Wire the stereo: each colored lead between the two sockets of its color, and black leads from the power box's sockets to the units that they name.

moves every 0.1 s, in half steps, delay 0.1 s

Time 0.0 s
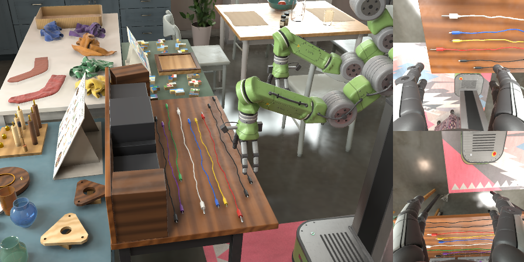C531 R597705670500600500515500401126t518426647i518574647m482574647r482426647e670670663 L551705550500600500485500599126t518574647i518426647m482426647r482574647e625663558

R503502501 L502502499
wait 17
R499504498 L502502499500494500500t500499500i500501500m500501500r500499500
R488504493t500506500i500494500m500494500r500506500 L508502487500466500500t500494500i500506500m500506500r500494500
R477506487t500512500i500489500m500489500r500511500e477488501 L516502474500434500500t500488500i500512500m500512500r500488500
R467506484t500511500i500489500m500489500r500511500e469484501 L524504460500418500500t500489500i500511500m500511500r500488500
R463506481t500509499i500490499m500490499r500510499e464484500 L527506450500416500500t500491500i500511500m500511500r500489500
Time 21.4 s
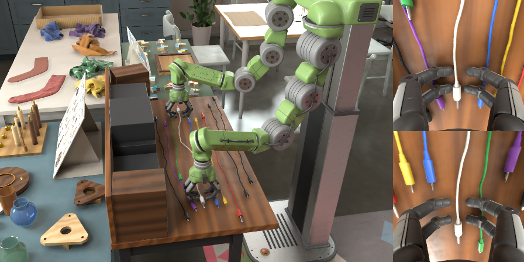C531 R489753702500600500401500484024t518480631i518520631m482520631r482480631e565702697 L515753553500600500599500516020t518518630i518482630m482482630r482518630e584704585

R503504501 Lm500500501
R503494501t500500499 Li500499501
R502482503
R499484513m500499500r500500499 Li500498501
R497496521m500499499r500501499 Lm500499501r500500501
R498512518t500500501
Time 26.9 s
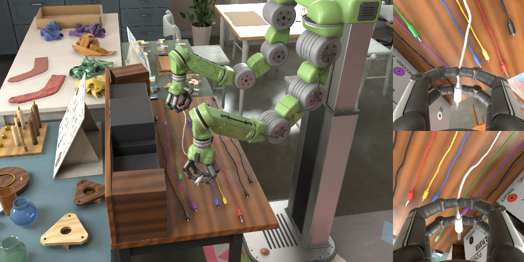C531 R491727665499600497432498426000t518493630i518505630m482512629r482488629e561693686 L514727546500600500589500454000t519507630i518495630m482488629r482512629e578693579

R508502401497464502500 L495500457500538500500
R508502401497464502500 L496502459500538500500
R509502402497464502500 L495502460500538500500
R509502402497464502500 L495502460498538501500
R509502402496462501500 L495502460498538501500
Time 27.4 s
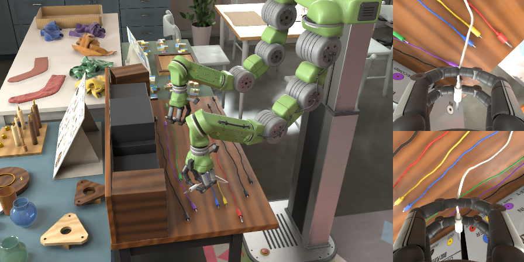C531 R492727641499600496458496409000t518493630i518505630m482512629r482488629e558692677 L512727536501600500569500428000t519507630i518495630m482488629r482512629e575690575

R509500402497462499500 L496502462498538501500
R509500402498464501500 L496502462500538500500
R509504402497464502500 L496504462500538500500
R508518408497464502500 L495512465498540501500
R507536418497464502500 L495522467498538501500
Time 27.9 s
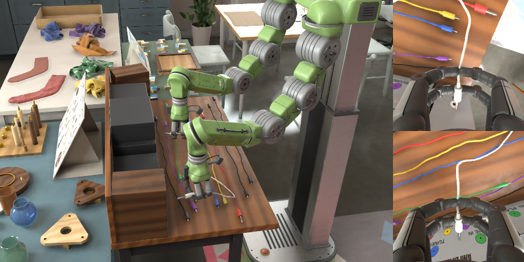C531 R494728614501600495492495400000t518493630i518505630m482512629r482488629e553687664 L511728524501600500539500408000t519507630i518495630m482488629r482512629e572687569

R502560443496464501500 L494530477500536500500
R496576466496466501500 L493534486498534501500
R487568485497478502500 L488536493498520501500
R482546495 L483530497
R487526499 L488518501
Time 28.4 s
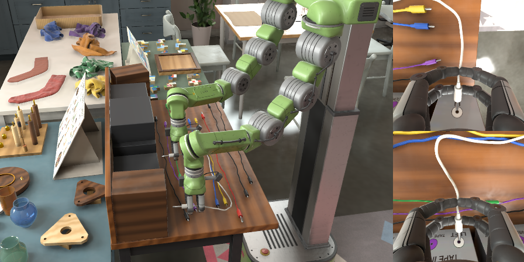C531 R492743601502600494518494402000t518493630i518505630m482512629r482488629e550685656 L508737519501600500513500401000t519507630i518495630m482488629r482512629e569686565

L496508501
R499502503498500501500
hold
hold
hold
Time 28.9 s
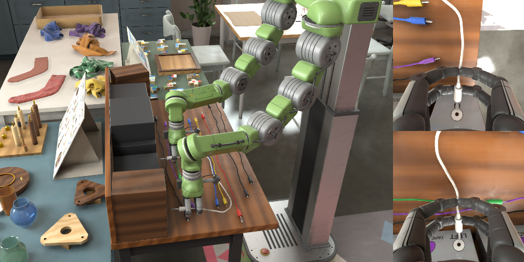C531 R491745601501600493518493402000t518493630i518505630m482512629r482488629e549684656 L507738519500600500514500401000t519507630i518495630m482488629r482512629e568686565

L501500502500502500500
hold
R502502503
hold
R502500503
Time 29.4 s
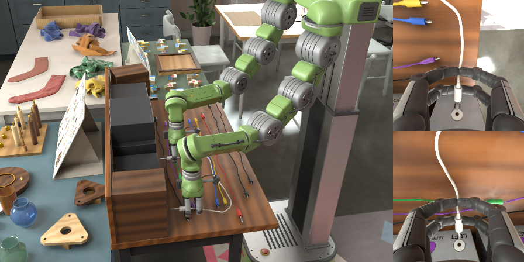C531 R491745601501600493518493402000t518493630i518505630m482512629r482488629e550684656 L507738519500600500513500401000t519507630i518495630m482488629r482512629e568686565

hold
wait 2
R498500501 L498500501
R496500501 L494500502
R494500502 L494500502
R494498502 L494500502
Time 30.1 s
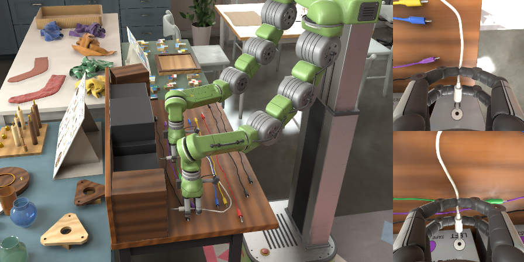C531 R491745601501600493518493402000t518493630i518505630m482512629r482488629e549684656 L506738519500600500513500401000t519507630i518495630m482488629r482512629e568685565

R493498500 L494500502
R493500500 L494500502
R491500501 L493500500
R491500501 L491500501
R491500501 L491500501
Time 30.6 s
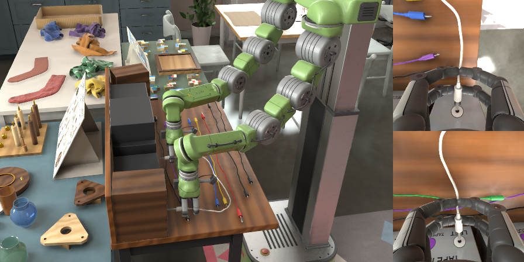C531 R488745601501600493518493402000t518493630i518505630m482512629r482488629e547682655 L504738519501600500513500401000t519507630i518495630m482488629r482512629e566684564

R493500500 L491500501
R492500498 L491500501
R490500500 L491500501
R491500501 L491498501
R491500501 L491498501
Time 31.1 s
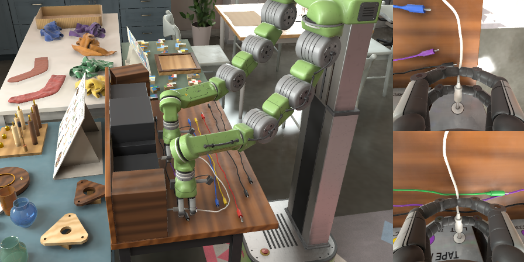C531 R486745600502600493518493402000t518493630i518505630m482512629r482488629e545679654 L501738518501600500513500401000t519507630i518495630m482488629r482512629e564682563

R490500500 L491500501
R489500498 L489498502
R487500499 L486498500
R487502499 L486500500
R487500499 L488500501
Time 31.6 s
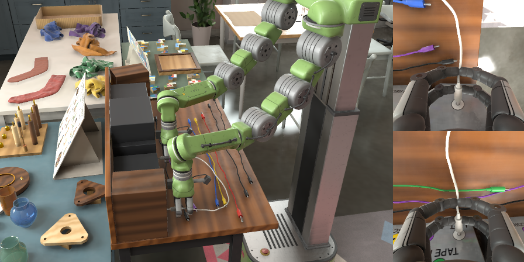C531 R483744600501600493518493402000t518493630i518505630m482512629r482488629e543676653 L499738518500600500513500401000t519507630i518495630m482488629r482512629e562680562

R486498500 L487498502
R483498500 L483496500
R479496497 L480496499
R477496498 L477496498
R479496497 L480496499
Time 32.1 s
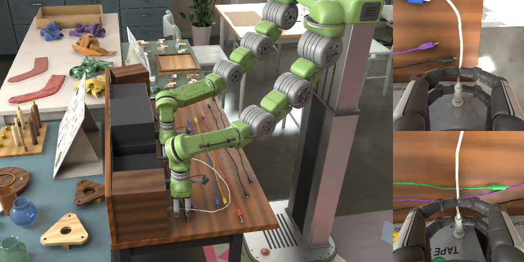C531 R482744600501600493518493402000t518493630i518505630m482512629r482488629e540673651 L497738518500600500513500401000t519507630i518495630m482488629r482512629e560678562

R482494498 L483494500
R484494498 L486494500
R483494500 L483494500
hold
Rt500515489
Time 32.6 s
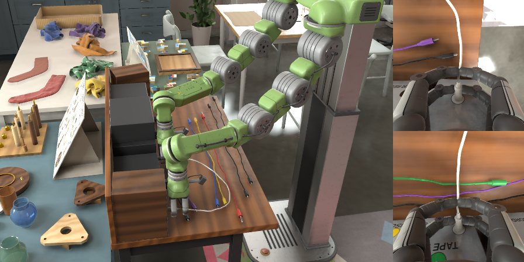C531 R480744599502600493518493402000t518493630i518505630m482512629r482488629e538670650 L495738518501600500514500401000t519507630i518495630m482488629r482512629e558677561

Rm500478486 Lr500479486
hold
hold
hold
hold
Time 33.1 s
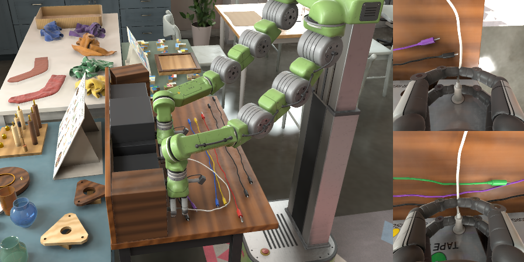C531 R480744599502600493518493402000t518493630i518505630m482512629r482488629e538670650 L495738518501600500513500401000t519507630i518495630m482488629r482512629e558677561

hold
hold
hold
hold
hold
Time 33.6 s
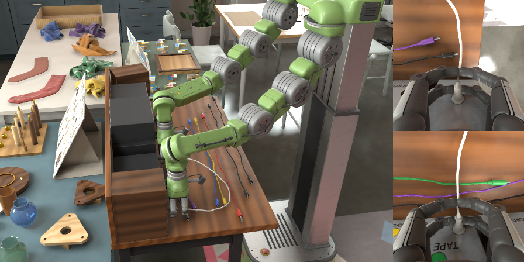C531 R480744599502600493518493402000t518493630i518505630m482512629r482488629e538670650 L495738518501600500513500401000t519507630i518495630m482487629r482512629e558677561

L488494496
hold
hold
hold
hold
hold
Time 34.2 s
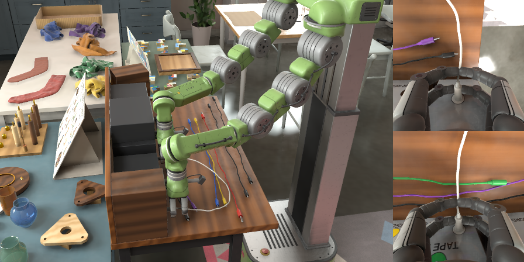C531 R480744599502600493518493402000t518493630i518505630m482512629r482488629e538670650 L495738518501600500513500401000t519507630i518495630m482488629r482512629e558677561

hold
hold
hold
hold
hold
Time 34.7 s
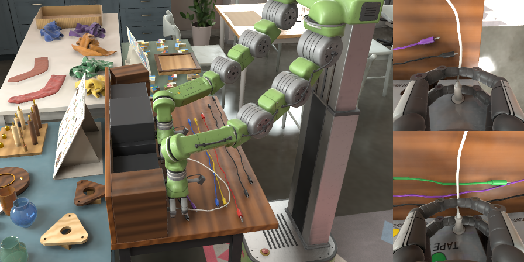C531 R480744599502600493518493402000t518493630i518505630m482512629r482488629e538670650 L495738518501600500513500401000t519507630i518495630m482488629r482512629e558676561

hold
hold
hold
hold
hold
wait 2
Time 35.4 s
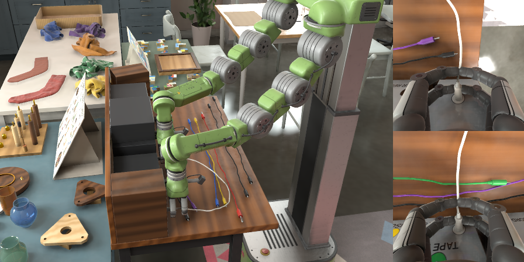C531 R480744599502600493518493402000t518493630i518505630m482512629r482488629e538670650 L495738518501600500513500401000t519507630i518495630m482488629r482512629e558676561

hold
hold
hold
Lm500522486
R488496501t500513490i500479484m500480487r500520487 L493498500t500487490i500521484m500520487r500480487
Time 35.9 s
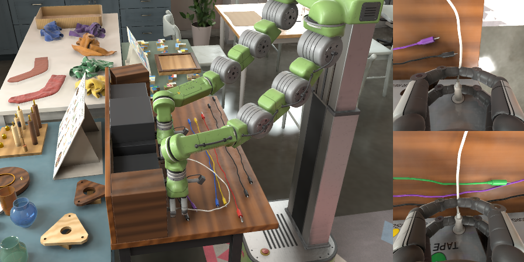C531 R480744599502600493518493402000t518493630i518505630m482512629r482488629e538670650 L495738518501600500513500401000t519507630i518495630m482488629r482512629e558676561

R494500502t500505495i500491492m500489494r500512494 L500502500t500495495i500509492m500511493r500489493
R498502504t500494499i500506498m500501499r500500499 L506504501t500506500i500494499m500499500r500501500
R498502504t500489500i500513500m500506501r500494501 L504504502500500500500t500511501i500487501m500494502r500506502
Rt500489501i500515501m500506501r500493501 Lt500512502i500486502m500494502r500507502
R501502502i500510502m500505502r500494502 Lt500507501i500488501m500494501r500506501
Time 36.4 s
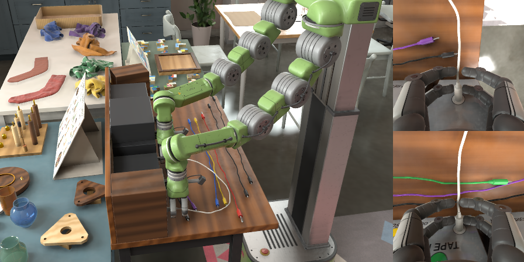C531 R479745600501600493518493402016t518483630i518515630m482517630r482483630e539672651 L495738518500600500513500401016t519517630i518484630m482483631r482517631e559678561

R509496503t500498501i500504501m500502501r500498501 L509496503t500502500i500496500m500498500r500502500
R523488506i500500501 L522488504i500501500
R536480510t500501500i500499500m500499500 L533480506t500499500i500502500m500501500
R542468513500502500500 L537474509
R540460516500508500500 L533474509500494500500
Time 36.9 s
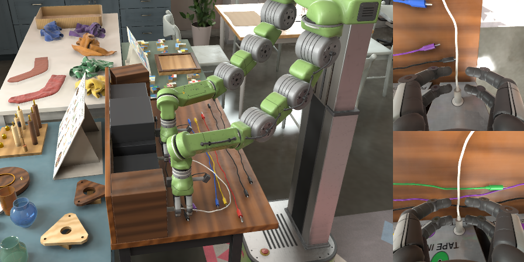C531 R484741600501600493518493402021t518481630i518519631m482519631r482481631e543677653 L500735518500600500513500401021t519519631i518481631m482481631r482519631e562681563

R533456524502520499500 L523482509500484500500
R521460534501528497500 L514488507500474500500
R505472547501532497500 L512492507502468499500
R498484557503532498500 L511492509502464499500
R493494561503532498500 L511494512499462498500
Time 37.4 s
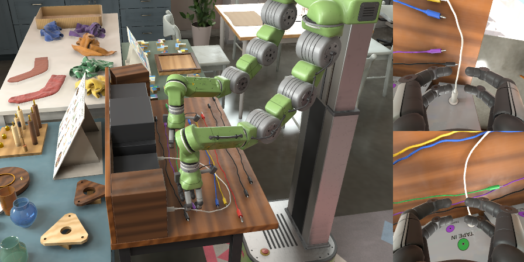C531 R490731609500600493497493400021t518482630i518518631m482518631r482481631e550685659 L505731520500600500533500406021t519518631i518481631m482482631r482519631e567683564

R489498563502532499500 L509496513499460498500
R489500563502532499500 L509498513500460500500
R489502563502532499500 L507498514500462500500
R489502563503532498500 L506498515500462500500
R488502561503532498500 L504498517500462500500
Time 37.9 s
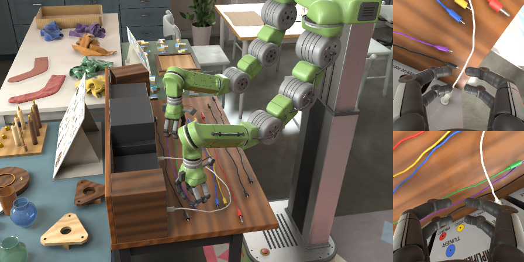C531 R487731626499600495467495406021t518482630i518518631m482518631r482481631e552689667 L507730523500600500565500424021t519518631i518481631m482482631r482519631e568686566

R488502561502532499500 L504502517500462500500
R489502563502532499500 L504502517500462500500
R489502563502532499500 L504500517500462500500
R489502563502532499500 L504500517500462500500
R488502561502532499500 L502502518500462500500
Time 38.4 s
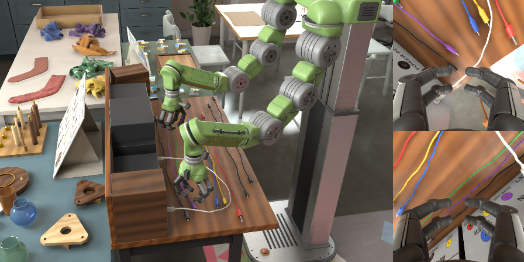C531 R484730642499600496440496420021t518482630i518518631m482518631r482481631e552691675 L508729527500600500588500452021t519518631i518481631m482482631r482519631e570688569

R488502561502532499500 L501502516500462500500
R488502561502530499500 L501502516500462500500
R489502563502530499500 L501502516500462500500
R489502563503532501500 L502502518500462500500
R488502561503532501500 L502500518500462500500
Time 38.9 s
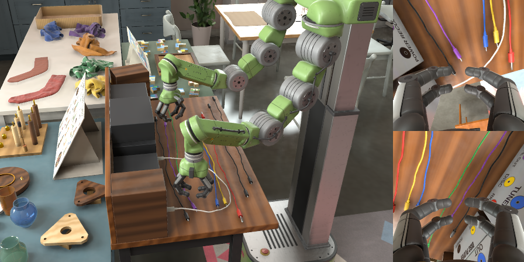C531 R481730659499600497420498440021t518482630i518518631m482518631r482481631e552693681 L508730531500600500599500486021t519518631i518481631m482482631r482519631e571690571

R488502561502532499500 L503502515500462500500
R486500562502532499500 L500502514500460500500
R485502561502532499500 L501504516500460500500
R485502556502532499500 L503504515500462500500
R480502549502530499500 L503506515501464502500
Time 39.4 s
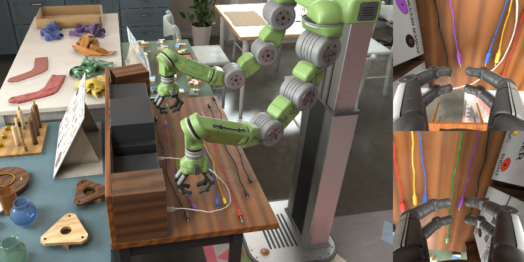C531 R478730675500600499406499467021t518482630i518518631m482518631r482481631e551693687 L508730535500600500597500523021t519518631i518481631m482482631r482519631e571692573

R481502537502524499500 L501504512501470502500
R489502519503514501500 L500504507500484500500
hold
L503502501
L503502501500500500500
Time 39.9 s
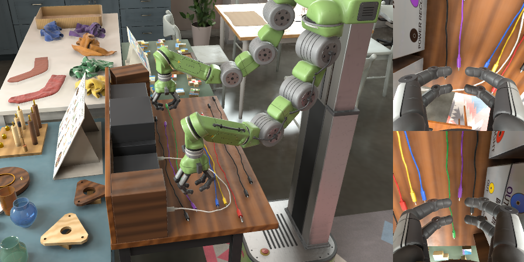C531 R475730681500600500402500481021t518482630i518518631m482518631r482481631e548692689 L508730537500600500592500539021t519518631i518481631m482482631r482519631e572693574

hold
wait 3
R500502500
L501500502
hold
hold
